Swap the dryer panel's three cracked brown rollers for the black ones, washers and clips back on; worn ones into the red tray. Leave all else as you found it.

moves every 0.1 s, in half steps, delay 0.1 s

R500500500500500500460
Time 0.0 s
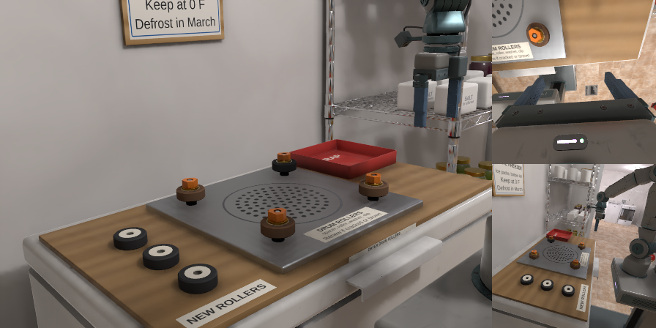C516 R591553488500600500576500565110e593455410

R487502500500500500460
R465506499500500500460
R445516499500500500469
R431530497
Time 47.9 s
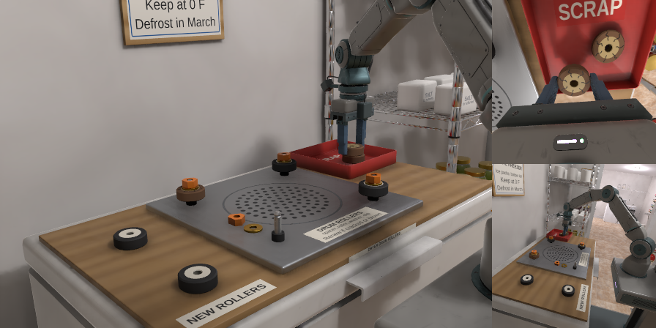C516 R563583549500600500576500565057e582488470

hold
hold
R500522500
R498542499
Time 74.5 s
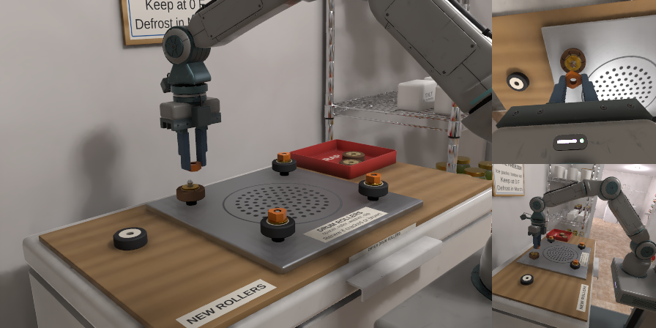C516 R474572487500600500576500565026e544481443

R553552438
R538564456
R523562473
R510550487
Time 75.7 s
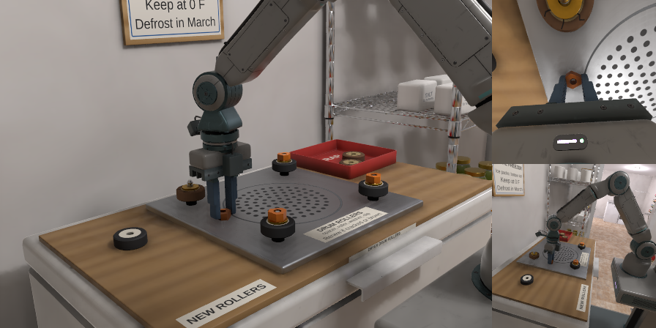C516 R487591471500600500576500565032e547477438

hold
R498490504
R490472511
R477456527
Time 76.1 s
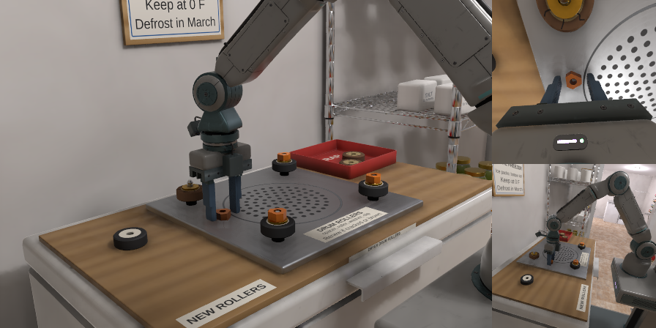C516 R487590472500600500576500565046e547477438

R461450546
R450462561
R443482566
R448496560
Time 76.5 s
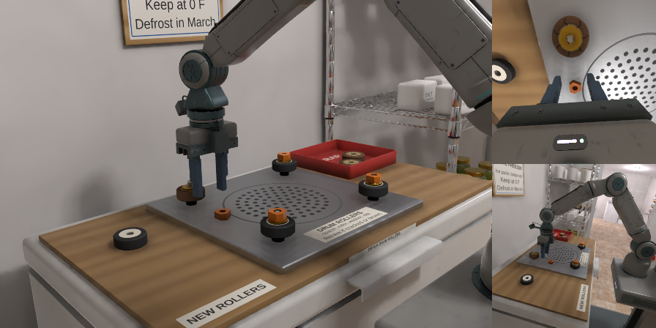C516 R479581480500600500576500565046e545479441

R462504544
R478508529
R488512516e492520516
R494512508
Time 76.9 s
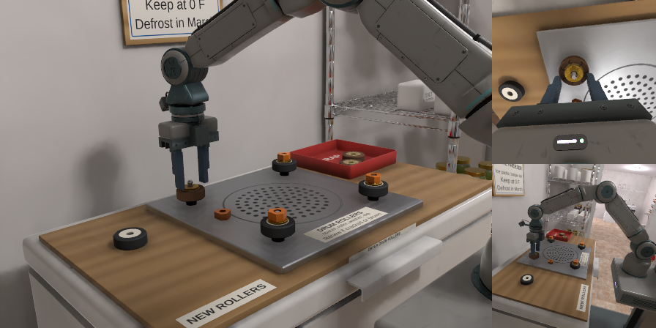C516 R470581491500600500576500565046e539488447

R497506503
hold
hold
hold
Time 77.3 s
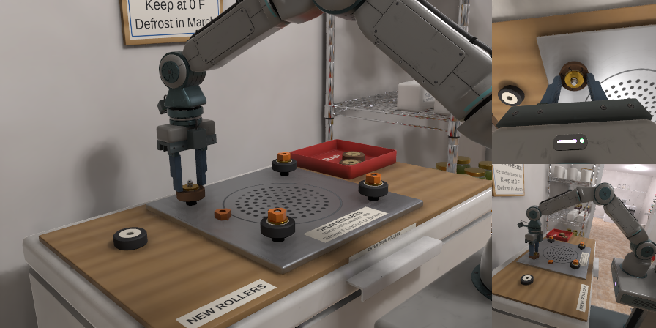C516 R469583492500600500576500565046e538490448

R500500500500500500460
R501500498500500500460
R501500498500500500467
hold
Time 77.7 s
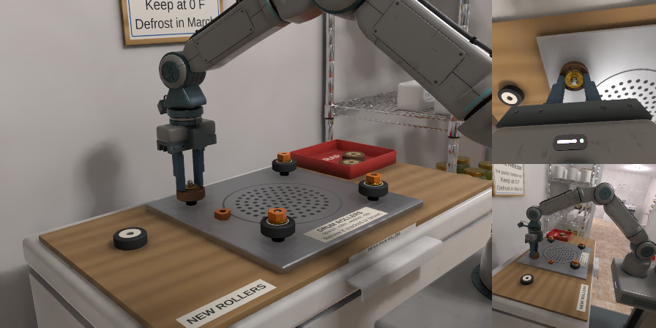C516 R469583491500600500576500565033e538490448

R500490500
R500474500
R500456500
R502442501
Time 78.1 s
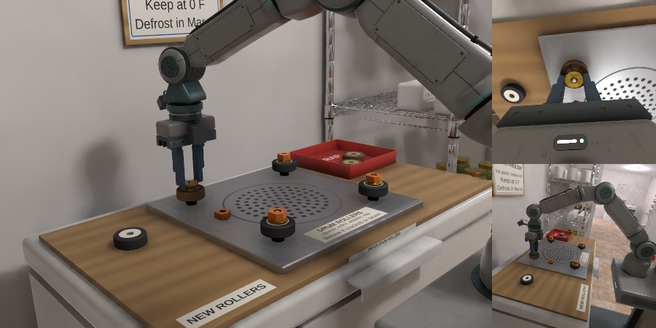C516 R469580491500600500576500565033e539489448

R511454490
R528484469
R536514455
R537532458
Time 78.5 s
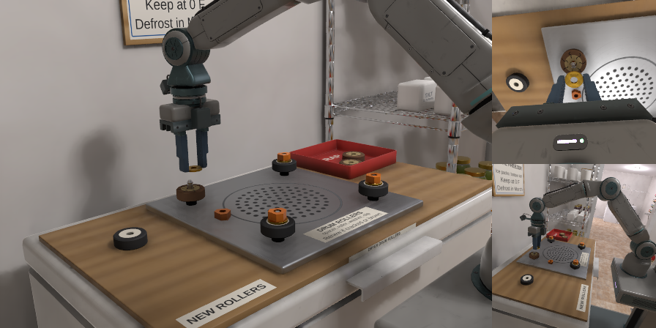C516 R473573487499600500576500565033e542484444

R529546467
R522556477
R514558484
R507552490
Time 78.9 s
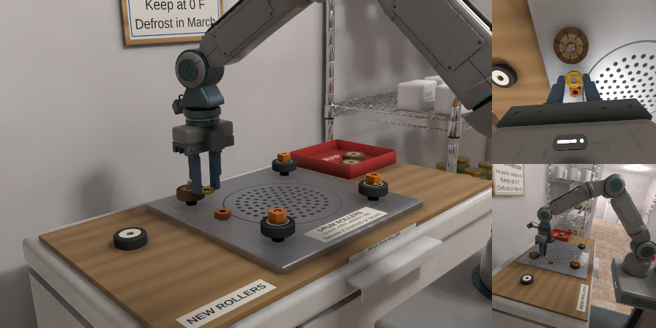C516 R479583481500600500576500565033e545480442

R503540495
R501528498
R500516500
R502506501
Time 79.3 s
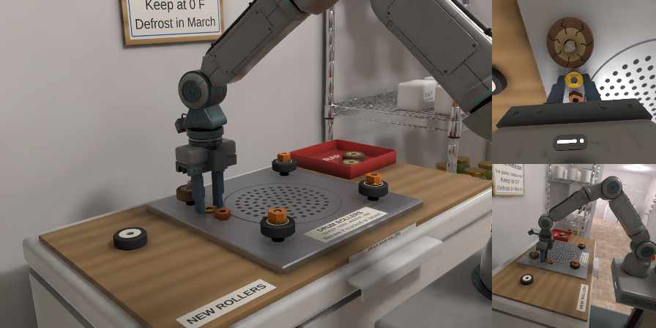C516 R480591480500600500576500565033e543483443

hold
hold
hold
R500502500500500500537
hold
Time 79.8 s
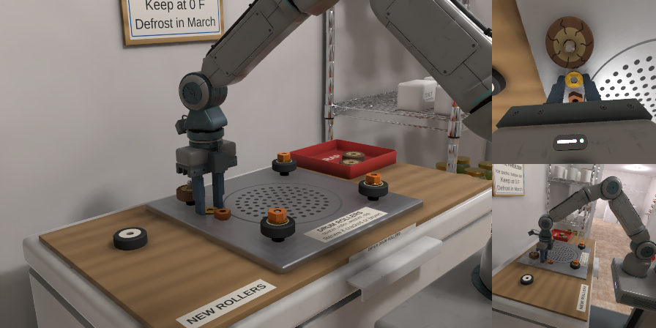C516 R480591480500600500576500565033e543483443

hold
hold
R495494506
R485482517
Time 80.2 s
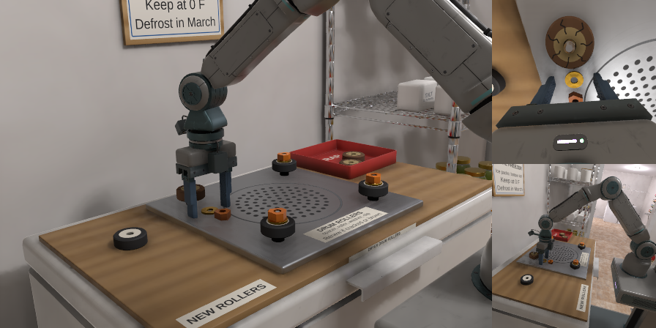C516 R480592480500600500576500565070e543483443

R475476530
R463480542
R461488546
R466494540
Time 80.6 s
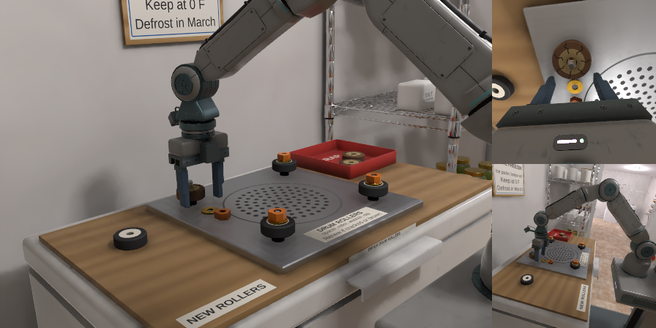C516 R475588486500600500576500565070e541486446

R478496525
hold
hold
hold
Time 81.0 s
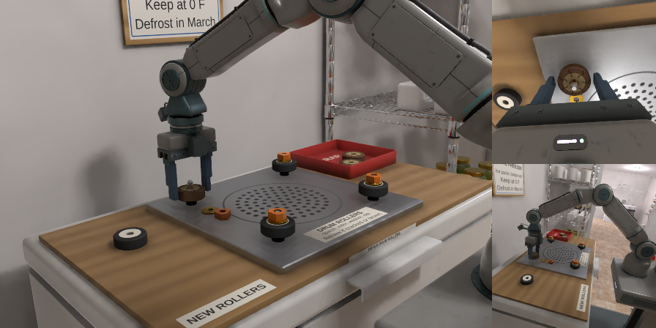C516 R469587492500600500576500565070e537491449

hold
R500500500500500500460
R500500500500500500460
R500500500500500500460
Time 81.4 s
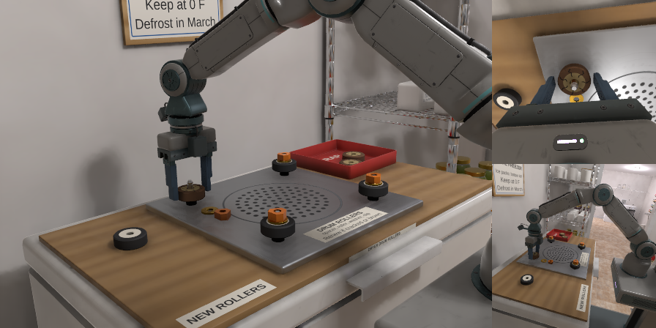C516 R469587491500600500576500565067e537491449

R500500500500500500490
R500488500500500500490
R500468500500500500490
R502440501
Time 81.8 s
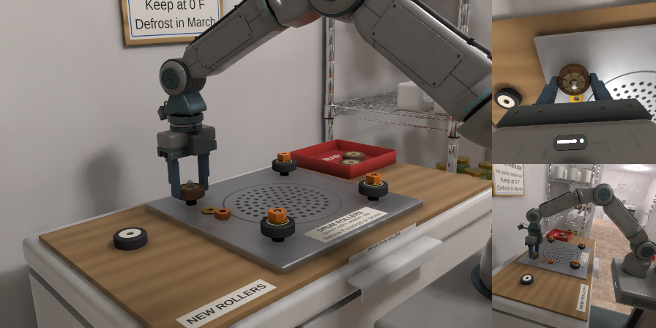C516 R469585492500600500576500565057e537491448

R502416501
R520424518
R552460546
R574490569
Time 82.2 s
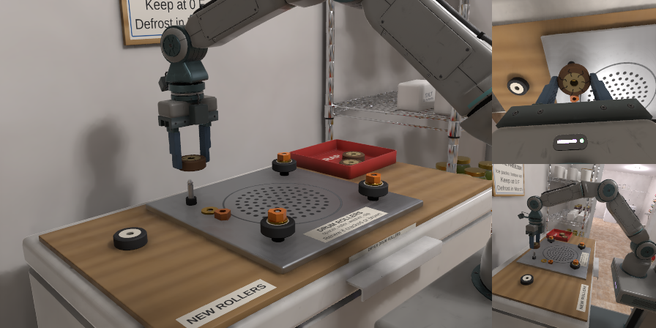C516 R472570494500600500576500565057e541486446

R581500577
R580500574
R580500574
R580500574
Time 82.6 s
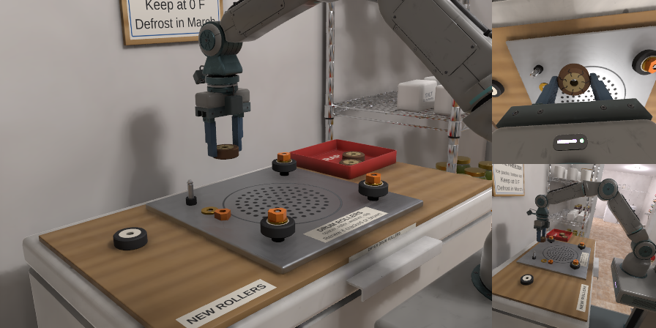C516 R489570510499600500576501565057e550484452

R580500574
R580500574e540510536
R580500574
R580500574
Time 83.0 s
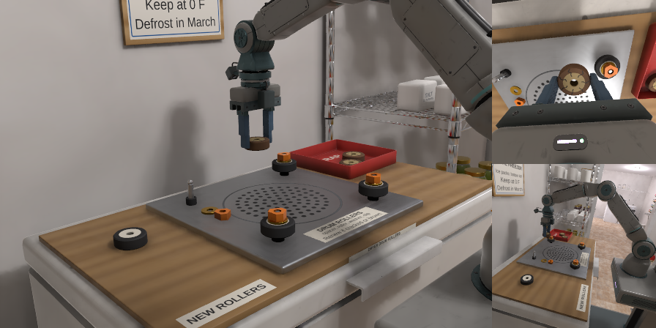C516 R507570526500600500576501565057e558485459

R581500573
R581502573
R580506574
R578514574501500498500
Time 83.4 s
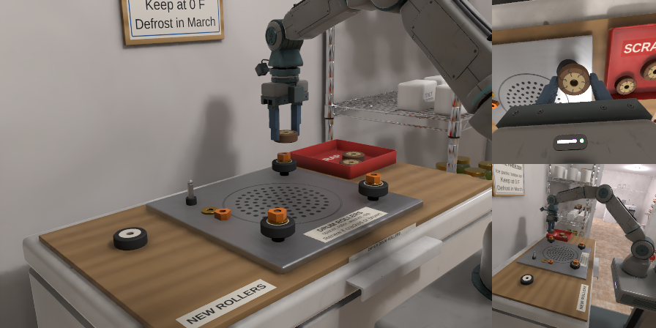C516 R524571542499600500576501565057e565489466

R577524571
R576532568
R571540566
R560540556
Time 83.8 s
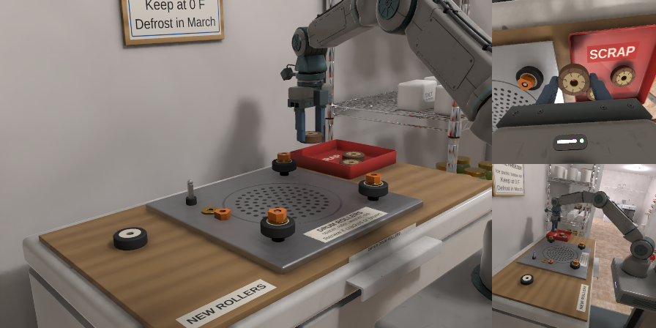C516 R540576557500600500576500565057e571498475

R544534542
R528520526
R511508510
R502500501
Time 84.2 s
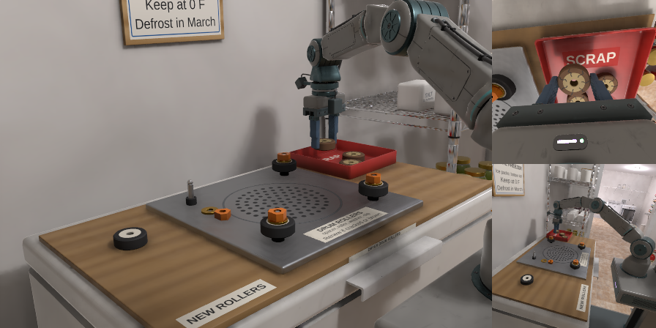C516 R549583565500600500576500566057e575508482

hold
R500500500
R500512500
R501532498
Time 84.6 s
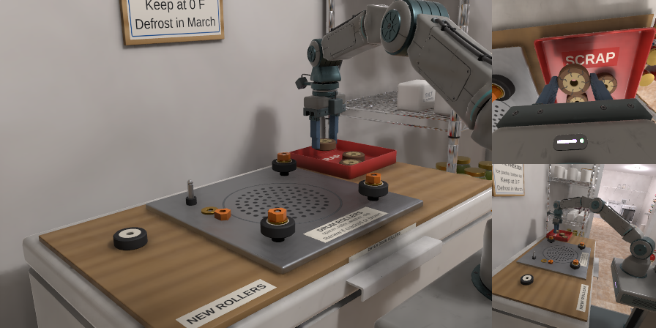C516 R549583565500600500576500566057e575508482

R501542498
R501540498
R501530498
R500520500
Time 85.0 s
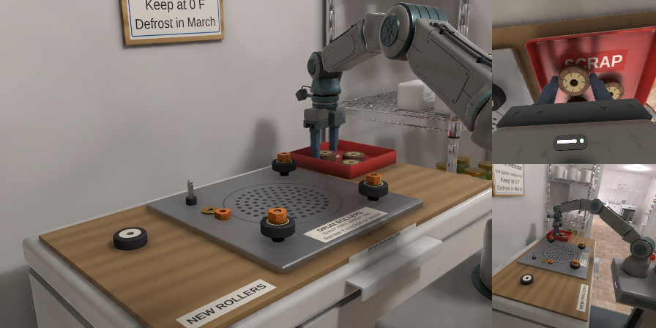C516 R549591564500600500576500566057e575510483

R500512500
hold
hold
R500504500500500500513
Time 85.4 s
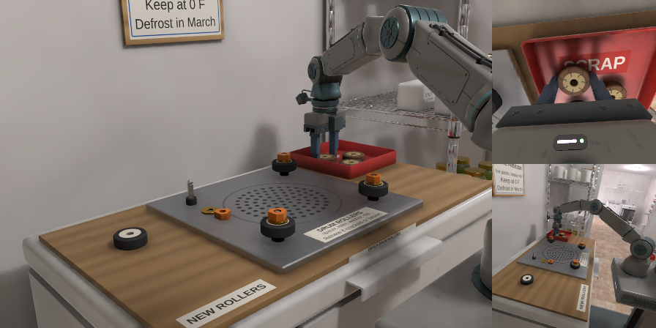C516 R549593564500600500576500565057e575511483

hold
hold
R500498500
R500486500
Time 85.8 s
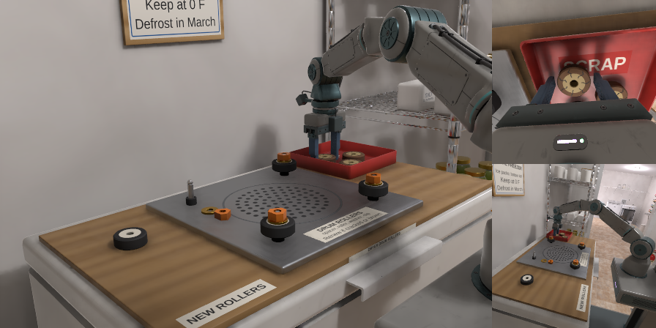C516 R549593564500600500576500565070e575511483

R500464500
R490442489
R474428470
R455432450
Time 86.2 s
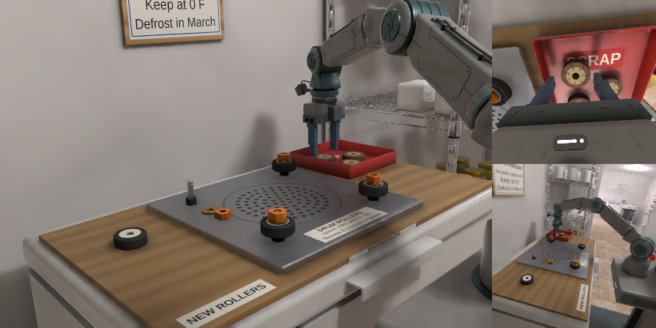C516 R548585563500600500576500565070e575508482

R439448432
R430466423
R427476420
R425486419
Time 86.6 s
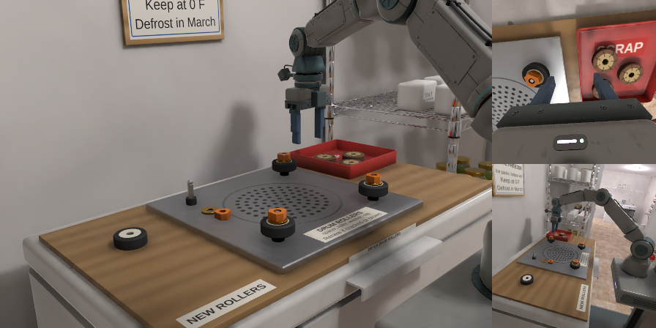C516 R534575548500600500576500565070e570494472

R425492419
R425496419
R425498419e479474464
R425500419
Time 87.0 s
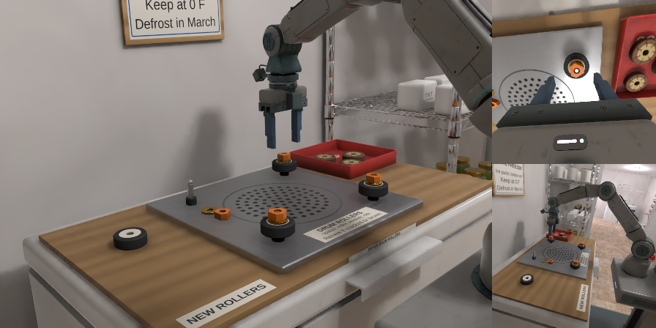C516 R518573531500600500576500565070e564485462

R425500419
R423500418
R426498417
R428500418
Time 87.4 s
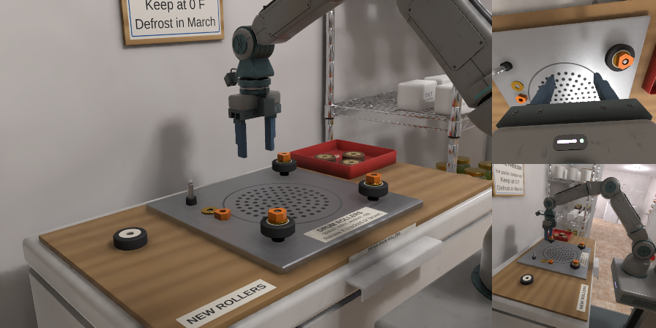C516 R502573514500600500576500565070e558481455

R425500419
R425500419
R425498419
R425498419
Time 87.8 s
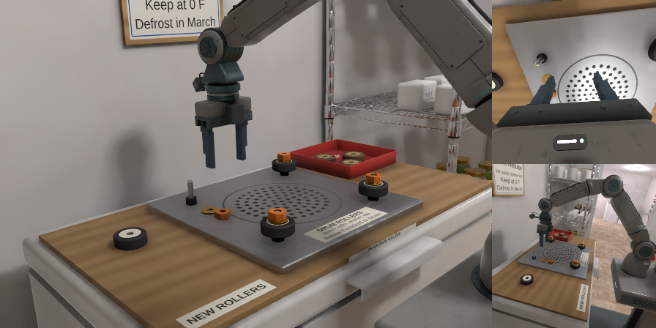C516 R486573496500600500576500565070e551480447

R425500419
R427506420
R428512418499500502500
R427520420
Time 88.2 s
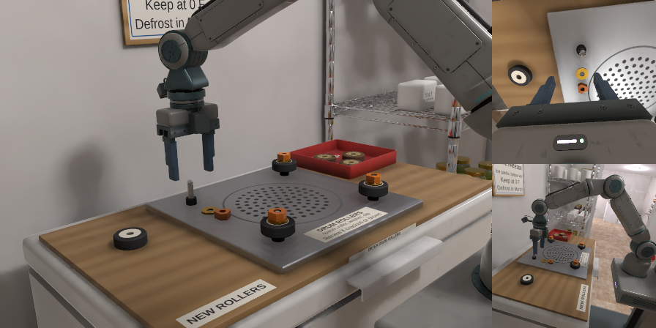C516 R470574479500600500576500565070e543481441

R428530423
R431538426
R436544429
R444542439
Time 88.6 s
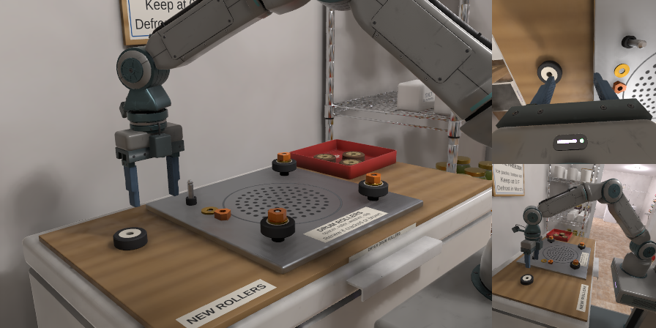C516 R455580462500600500576500565070e533486435

R457536454
R475522473
R490510489
hold
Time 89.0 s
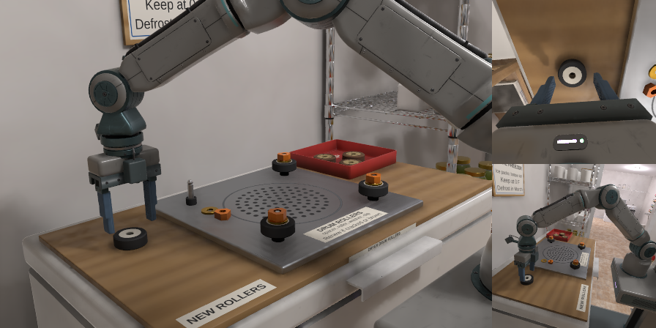C516 R447587454500600500576500565070e525492432

hold
R500516500
R497532501
R497534501
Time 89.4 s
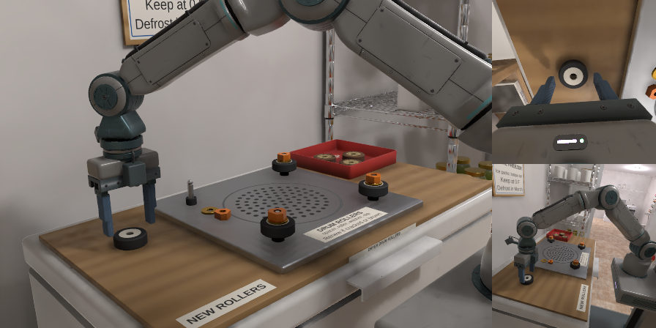C516 R447589454500600500576500565070e524493432

R498524499
R500512500
hold
hold
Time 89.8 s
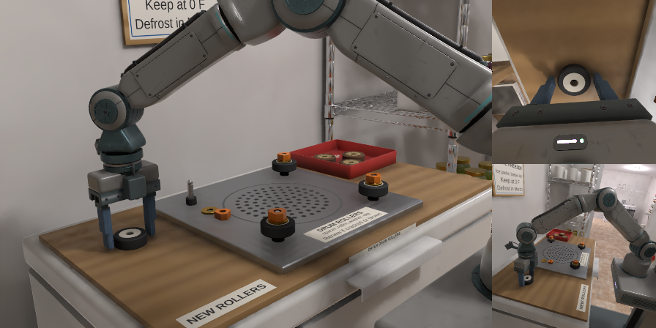C516 R446594454500600500576500565070e522496432

hold
R501500498500500500460
R500500500500500500460
R500500500500500500460
R502500501500500500490
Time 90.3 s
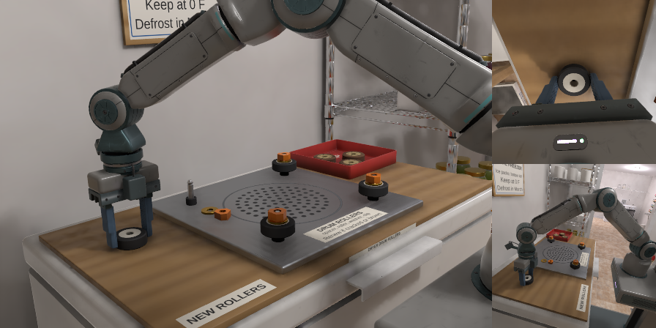C516 R446594454500600500576500565057e522496432

R502496501500500500490
R506480507500500500490
R509462518
R522442534
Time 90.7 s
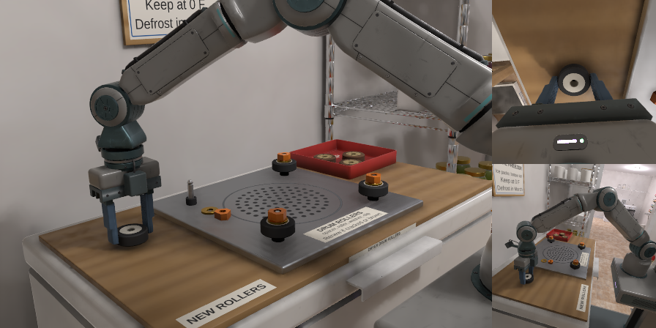C516 R447591455500600500576500565057e523495432

R532432550
R542438566
R546452576
R551466585
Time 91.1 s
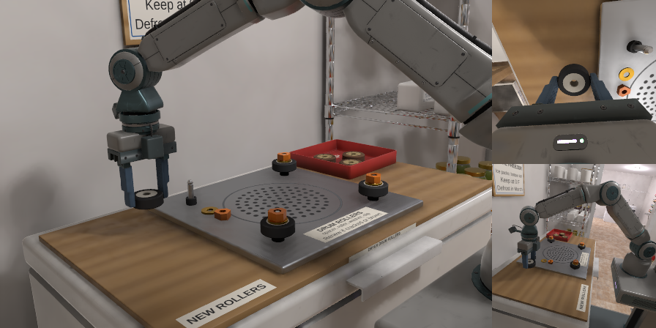C516 R454578466499600500576500565057e530489435

R552478588e536494541
R552490583
R546500576
R535504558
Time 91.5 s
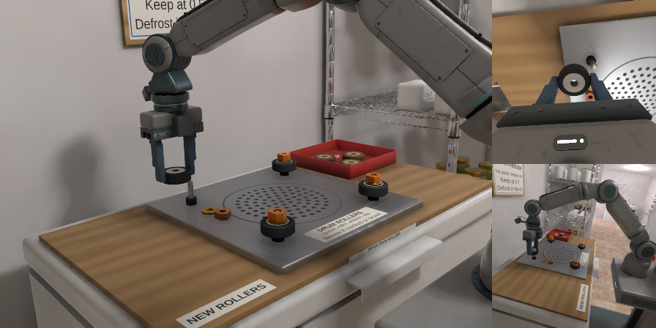C516 R465575484500600500576500565057e538487443

R524506540
R512504521
hold
hold
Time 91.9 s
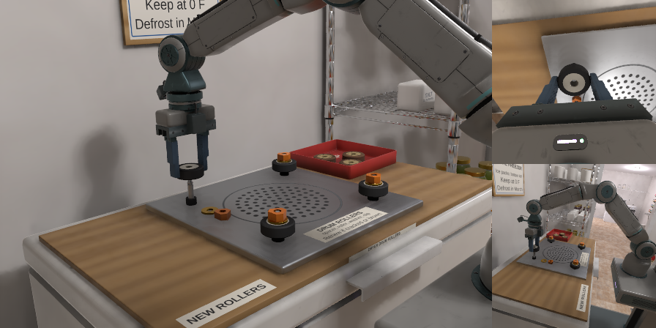C516 R470576492500600500576500565057e540488447

R501500498
hold
R500506500
R500514500
R500524500
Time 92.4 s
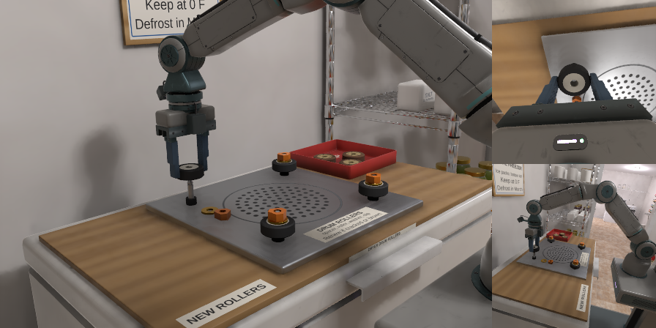C516 R469576492500600500576500565057e540488447

R500530500
R499534502
R500534500
R500528500
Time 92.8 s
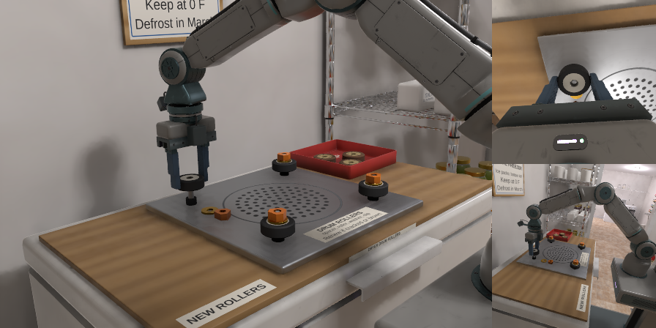C516 R469582492500600500576500565057e539490448

R500520500
R500510500
hold
hold
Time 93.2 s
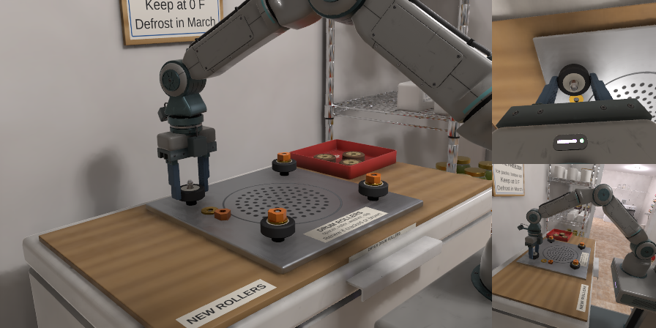C516 R469587492500600500576500565057e538492449

R500500500500500500512
hold
hold
hold
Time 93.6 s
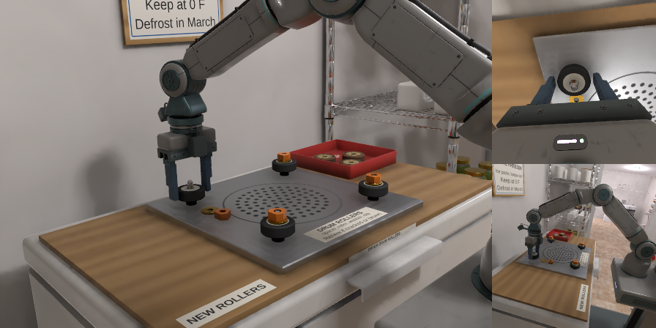C516 R469587492500600500576500565069e538492449

R507498494
R517494482
R529492467
R538494456
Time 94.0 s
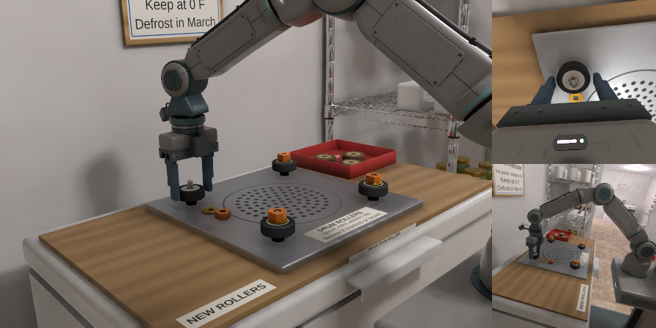C516 R471587490500600500576500565069e539490448

R538498456
R533500462
R522500475
R510500489
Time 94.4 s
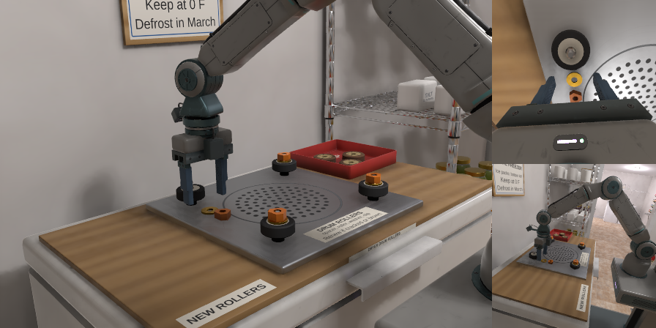C516 R479586481499600500576500565069e544482443

hold
hold
hold
R500512500500500500477
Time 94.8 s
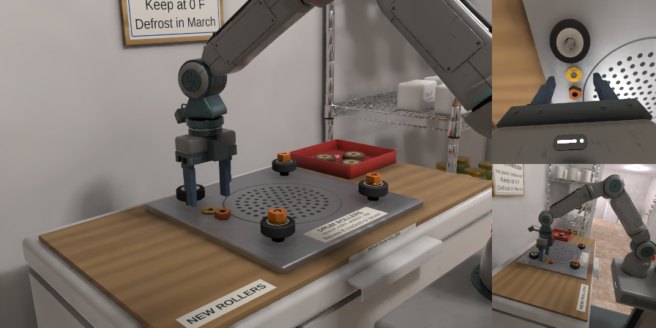C516 R480586480500600500576500565069e545481442

R500526500
R500528500
R500522500
hold
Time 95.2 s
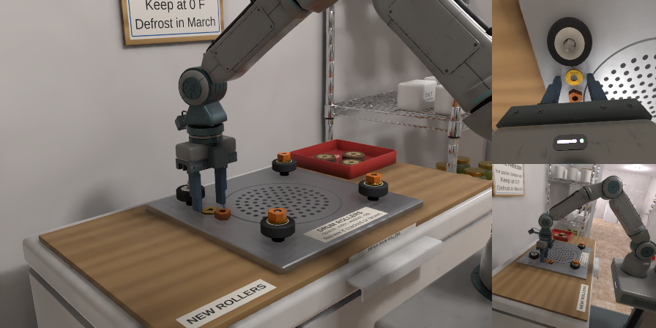C516 R480590480500600500576500565046e544482443

hold
hold
R500500500500500500460
R500500500500500500460
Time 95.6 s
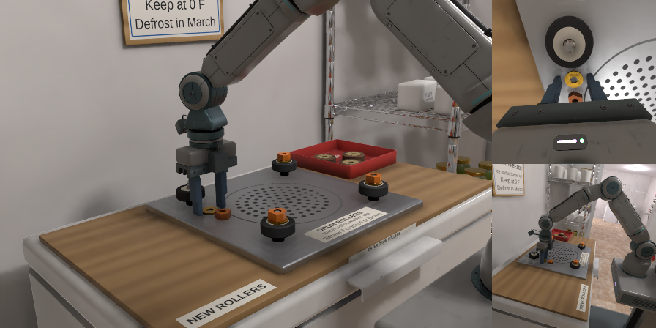C516 R480591480500600500576500565046e543483444

R500500500500500500467
hold
R500498500
R499486502
R498468504
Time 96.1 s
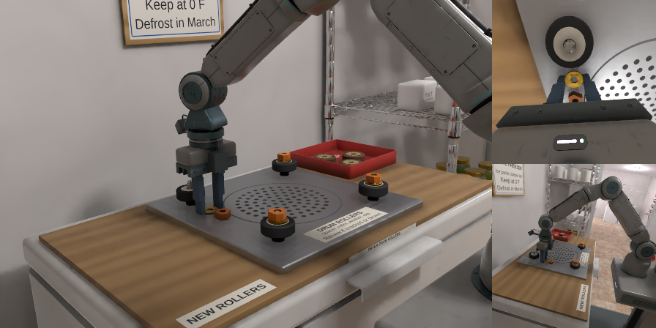C516 R480591480500600500576500565033e543483444

R494446508
R486434516
R471442535
R459462550
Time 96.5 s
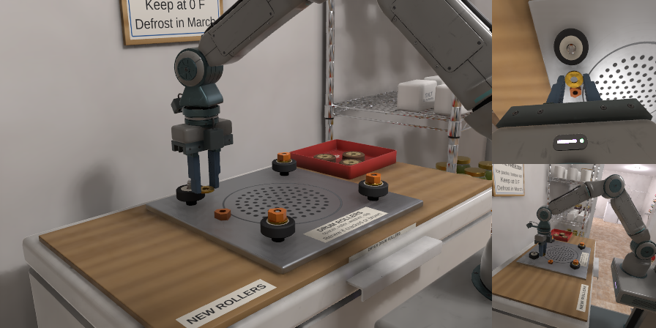C516 R477579482500600500576500565033e545480442

R460488548
R469502534
R483502518
hold
